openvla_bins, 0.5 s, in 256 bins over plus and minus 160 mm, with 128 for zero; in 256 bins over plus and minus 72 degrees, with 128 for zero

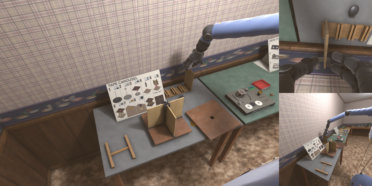R 407 -212 1317, -5 43 90, -94 28 -19, 29, tips 0 -26 176, 15 25 178, -15 25 178. Base. Camera 1017, -8 -72 -68

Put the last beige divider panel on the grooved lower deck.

131 148 147 128 128 128 20 128 137 125 128 119 126 128 119 126 128 128 128
